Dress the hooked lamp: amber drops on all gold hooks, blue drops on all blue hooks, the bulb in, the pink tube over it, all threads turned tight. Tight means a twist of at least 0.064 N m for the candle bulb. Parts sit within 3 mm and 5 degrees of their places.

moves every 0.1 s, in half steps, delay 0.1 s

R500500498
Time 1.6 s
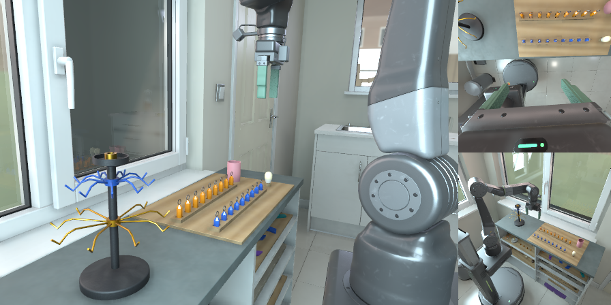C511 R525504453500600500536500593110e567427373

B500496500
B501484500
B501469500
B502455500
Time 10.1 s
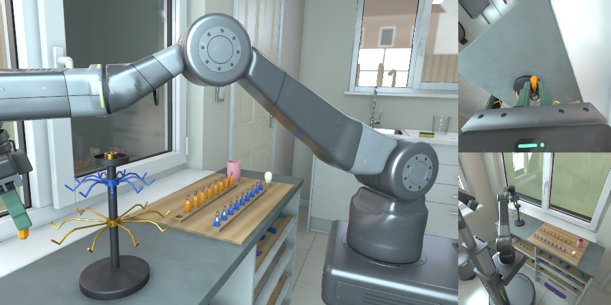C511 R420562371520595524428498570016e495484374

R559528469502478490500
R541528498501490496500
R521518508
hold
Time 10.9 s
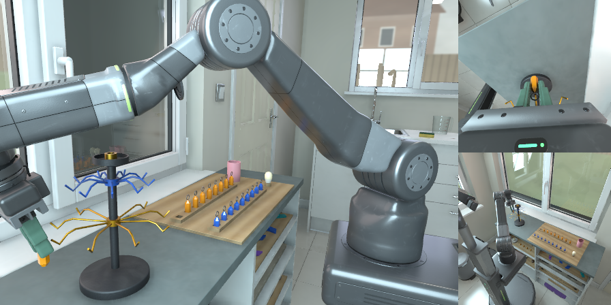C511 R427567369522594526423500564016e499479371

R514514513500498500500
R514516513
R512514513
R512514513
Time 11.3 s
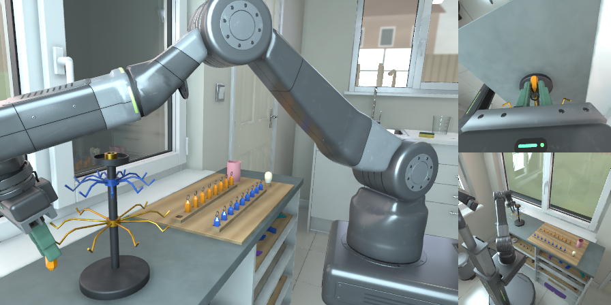C511 R429571371521594526423500564016e500478372

R512512513500500500516
R510510510
R507508507
hold
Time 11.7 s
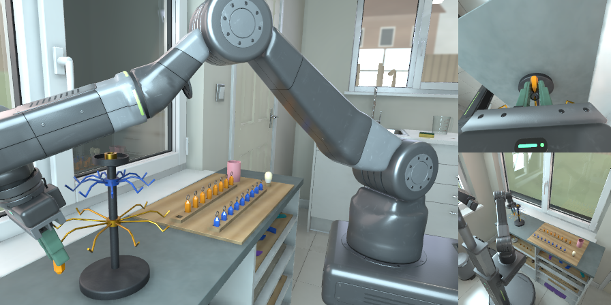C511 R431573373522594527423500564030e500477373

hold
hold
hold
hold
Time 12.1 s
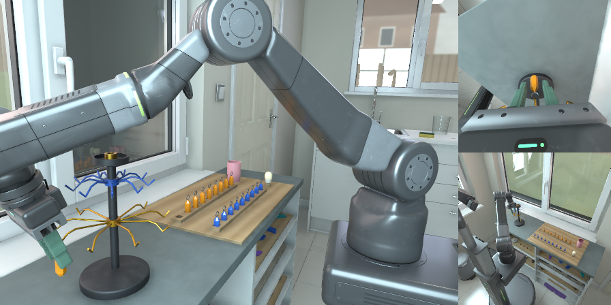C511 R431574374522594527423500564032e500477373

R495478493
R487456483
R478432475500502500500
R471420482500506500500
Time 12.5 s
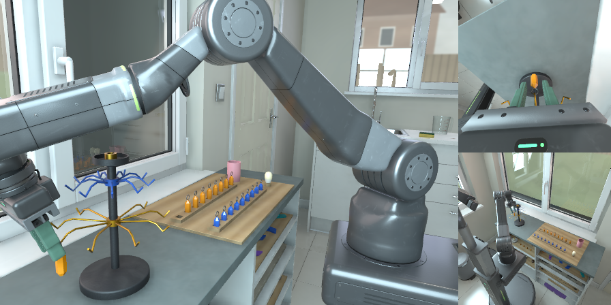C511 R428565370522594526423500564032e500478372

R465432522498516502500
R464456568495528503500
R469476596497534505500
R476486601497536504500
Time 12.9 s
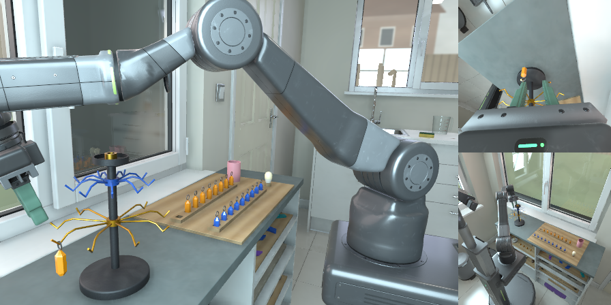C511 R419554384524595520439499579032e496480380

R488492602497536504500
R499496606497534504500
R516498605500534502500
R527500601500534502500
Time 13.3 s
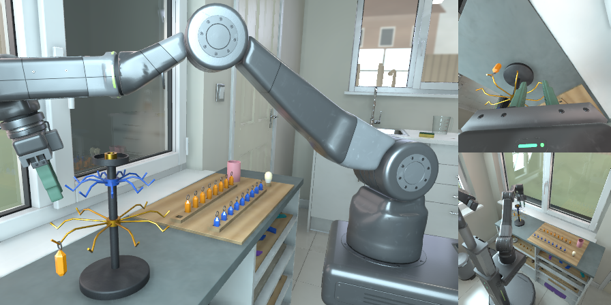C511 R419554404526596512458500591032e494478393

R538504597498532502500
R548504595498532502500
R555508590500530500500
R558512589500530500500
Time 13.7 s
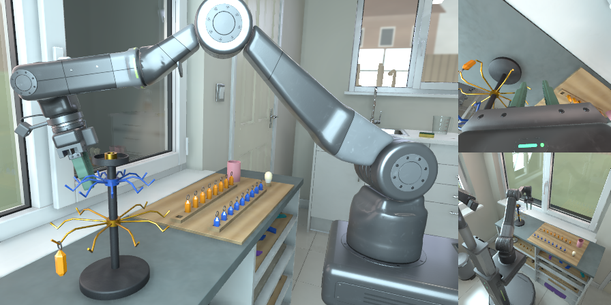C511 R428556424528596504481501598032e499470406

R560514587500530498500
R563516586500528498500
R563518582498528498500
R565518582498528498500
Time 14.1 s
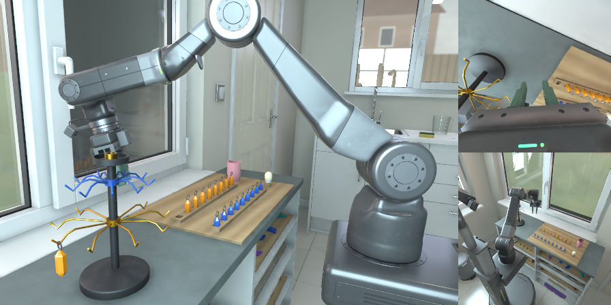C511 R441560443529596497503502600032e504464417

R565520582500528498500
R565520582501528496500
R566522580501528496500
R566524578501528496500
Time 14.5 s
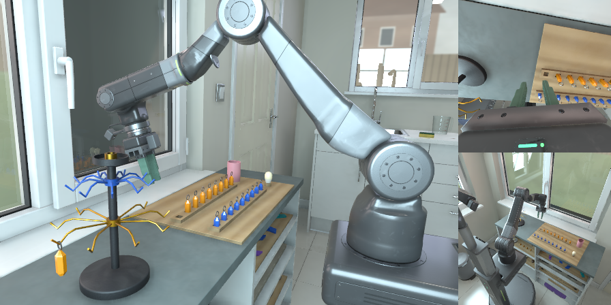C511 R455564461530595491525501597032e508462429

R565528574501526496500
R560532567501522496500
R546534544501516496500
R531532520
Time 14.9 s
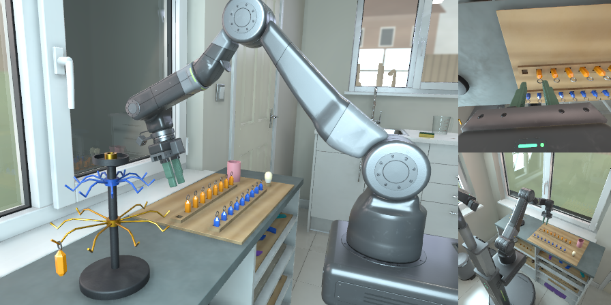C511 R467571475531594486541501591032e511463439

R513518505500502498500
R506504499
R502498498
hold
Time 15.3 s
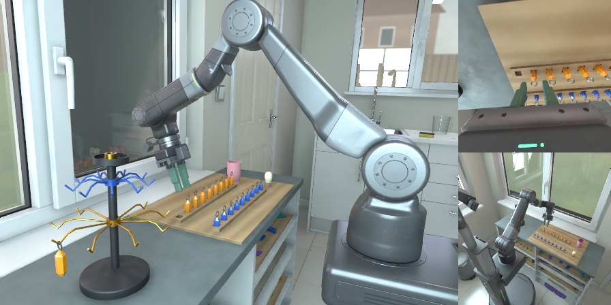C511 R469574475532594485542500591032e511463440

R502502498
R509524494
R516546489
R518552489
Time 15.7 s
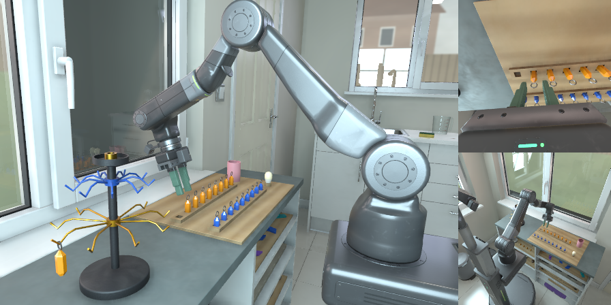C511 R471579474532594485542500591032e509465440

R518546491502500502468
R511528494
R505510497500500500500
hold
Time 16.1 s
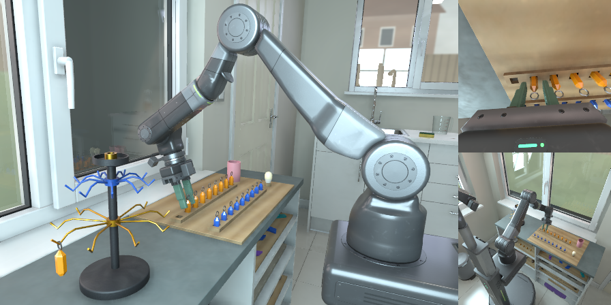C511 R473586473531594486542500591032e508467440

hold
hold
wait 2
R502480498
R501460496
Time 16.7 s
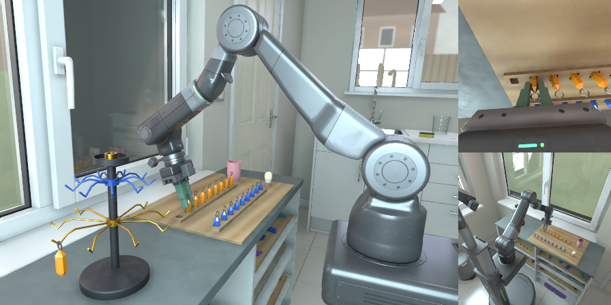C511 R473586473531594486542500591016e509466440

R487440483500498502500
R470430468500494502500
R449438449502490502500
R436456434502486502500
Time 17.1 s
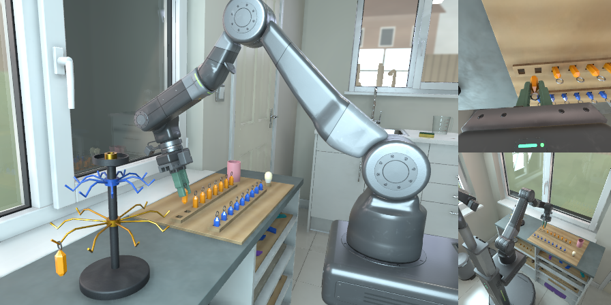C511 R468573469530594487539500592016e511460434

R429468425499484504500
R427470424499484504500
R427472424501484504500
R427476424501484504500
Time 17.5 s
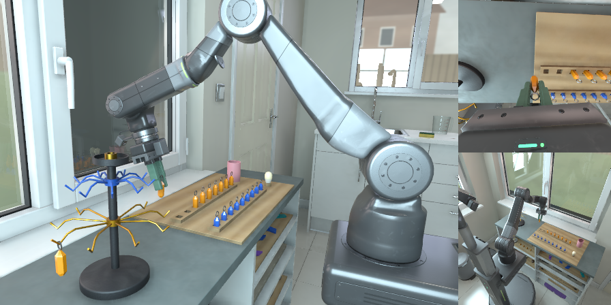C511 R452566453530595491528500596016e507462423

R427478424499484504500
R427480424499484504500
R428480422501484504500
R428480421502484502500
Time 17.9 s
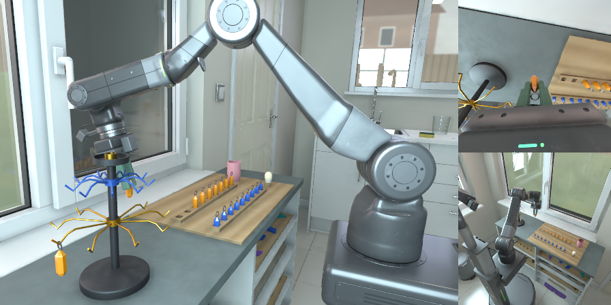C511 R436561436528596495516500599016e500468413

R430482421500484502500
R432484421500484502500
R437490416499482504500
R442496411500482502500
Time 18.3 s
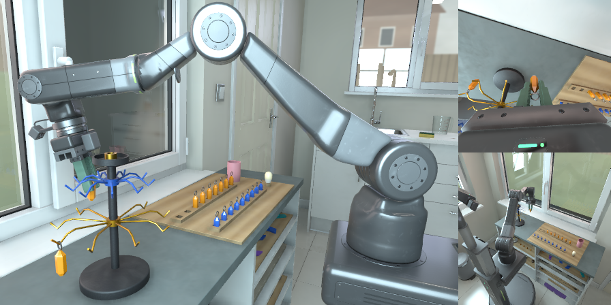C511 R420558419527596499503500600016e493479403

R455506406502482500500
R470516404500482498500
R492524405500482492500
R511530413500484488500
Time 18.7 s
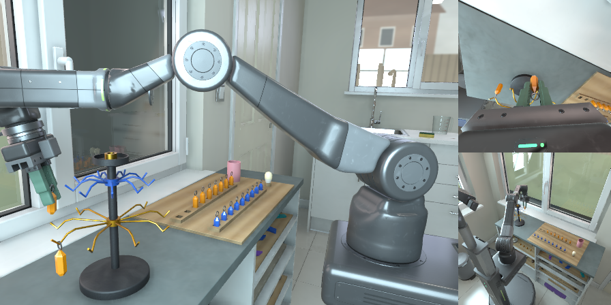C511 R412560398528596504489499599016e487493391

R523532443500490492500
R529528477499496496500
R521514496
hold
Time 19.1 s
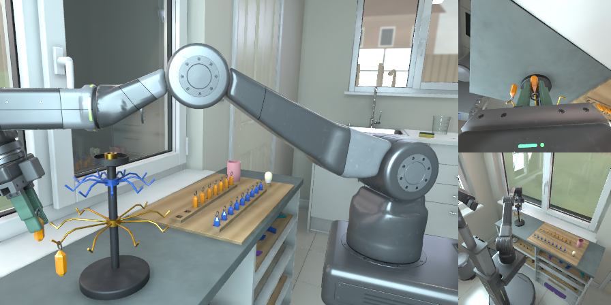C511 R416567387534594506483500598016e488493386

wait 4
R504498503
hold
hold
hold
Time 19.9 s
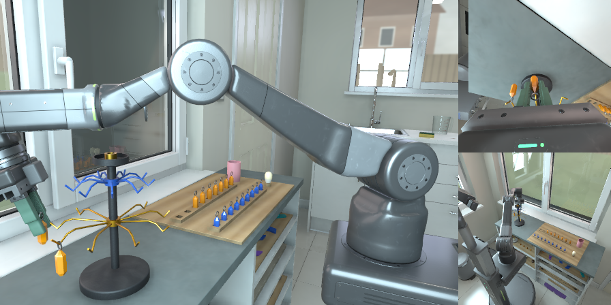C511 R416567387534594506483500599016e488493386

R511506504500498500500
R519514506
R521516506
R520514504
R518514503
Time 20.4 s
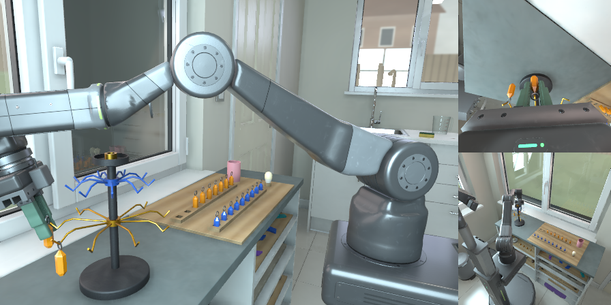C511 R419570388534594506482500598016e489489387

R516512503500500500516
R514512503
R512510502
hold
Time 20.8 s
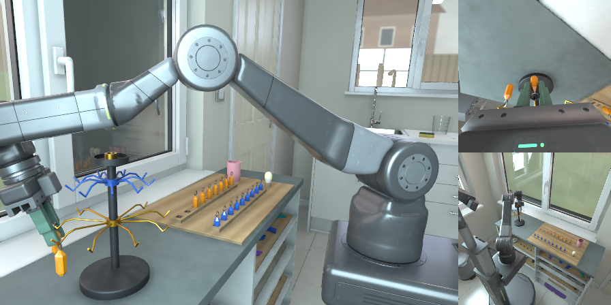C511 R422573388534594506482500598017e490487387

hold
hold
hold
hold
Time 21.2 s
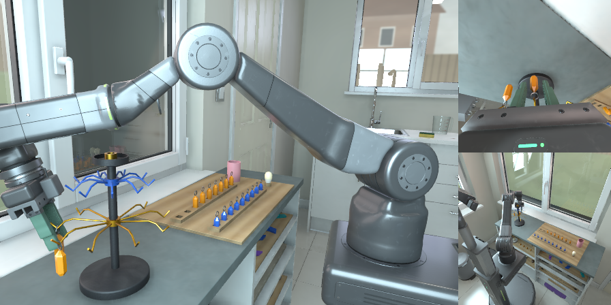C511 R422574389534594506482500598032e490487387

R492478500
R478456498
R467432500500502500500
R466420508500504502500
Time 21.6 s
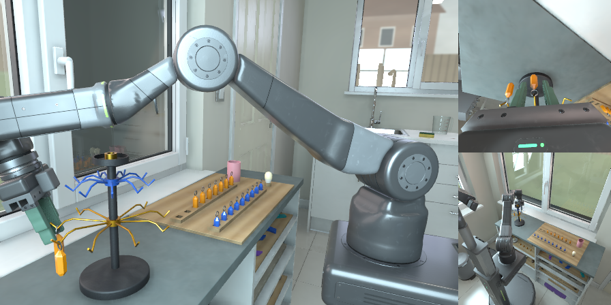C511 R419567388534594506482500598032e489490387

R488430540499508504500
R518454575499512504500
R538472595499516504500
R544486596499516504500
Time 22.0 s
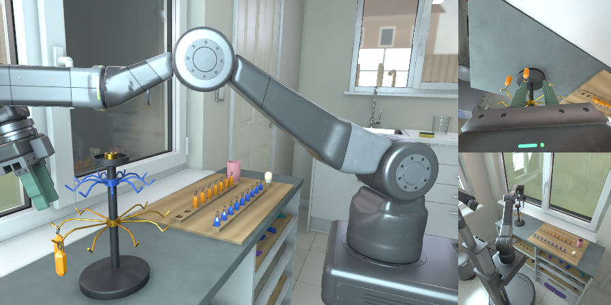C511 R418555399532595503489500599032e492482395

R548496595500516502500
R551502594500516500500
R555506592500516500500
R557508593500516500500
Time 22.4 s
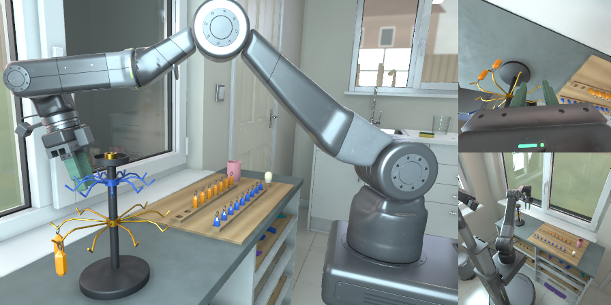C511 R428555420531595499502501600032e498470407

R557510591500516500500
R558512589500516500500
R560514587500516498500
R560514587500516498500
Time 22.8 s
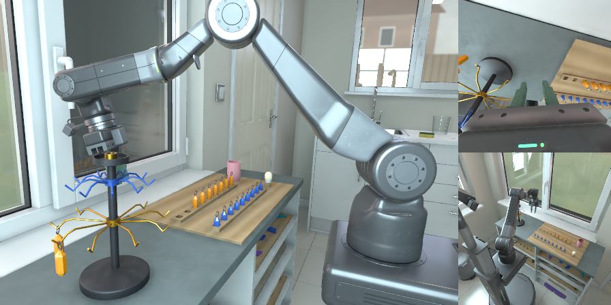C511 R440558439531595495514501599032e504464418

R560516587500514498500
R560516587500514498500
R560518587500516498500
R558520587502516500500
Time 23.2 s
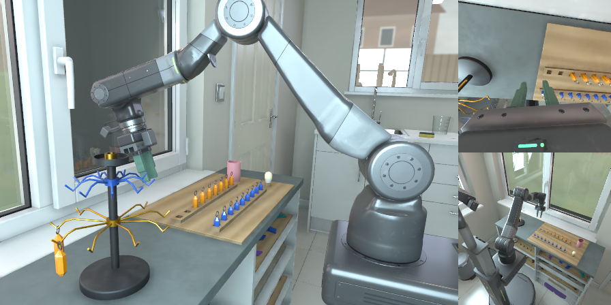C511 R454562461531594490527501596032e508462429

R561520585502516498500
R561522583500514498500
R560526579500514498500
R555530570500514498500
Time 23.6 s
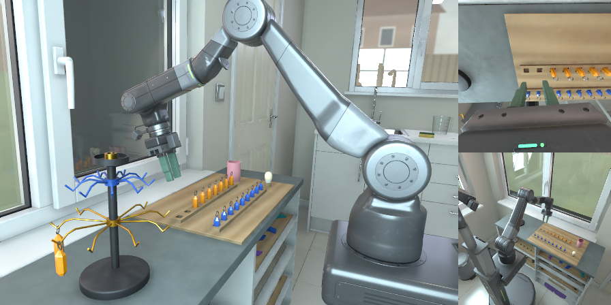C511 R466567477531594487536501593032e512462440

R542534545
R528534522500504500500
R513520505
hold
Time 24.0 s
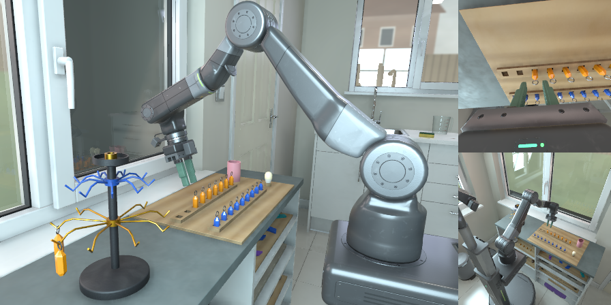C511 R474574486531594485542501591032e513464445

hold
hold
R502498498
hold
R507512497
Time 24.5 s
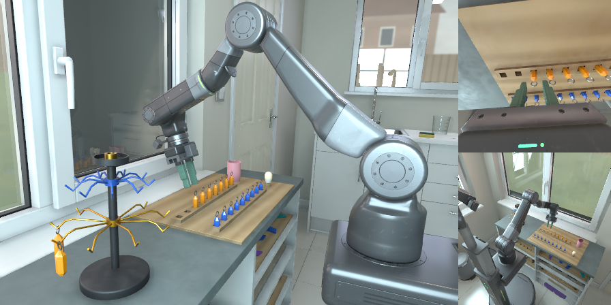C511 R474574486531594485542500591032e513464445

R514536493
R518550489
R516550489
R514538493500500498468
